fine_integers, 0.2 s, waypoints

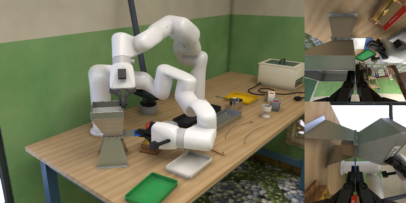R 394 -341 112, -84 -54 0, 0 0 100, 1. L 326 -379 237, 42 -28 -86, 55 83 -1, 2. Camera 1336 -1039 651, -74 59 -33, 63 78 -2
39444,-34123,11163,14268,-7836,-7843,129,32622,-37895,23653,7594,25175,-2128,167

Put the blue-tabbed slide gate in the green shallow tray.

41176,-31489,11161,14242,-7854,-7861,47,32614,-37912,23654,7665,25157,-2140,0
